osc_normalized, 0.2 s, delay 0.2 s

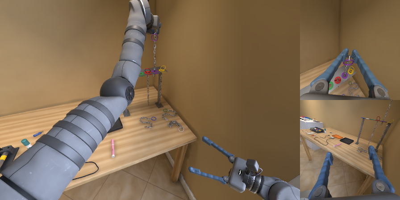R 430 -121 219, 45 88 -12, 86 -39 33, 124. L 905 148 598, 93 -10 -36, -10 -99 0, 12. Camera 106 17 702, 79 16 -59, 20 -98 0

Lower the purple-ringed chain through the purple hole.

[0.000, 0.000, 0.000, 0.000, 0.000, 0.000, -1.00, 0.000, 0.003, -0.286, 0.013, 0.132, -0.005, 1.00]
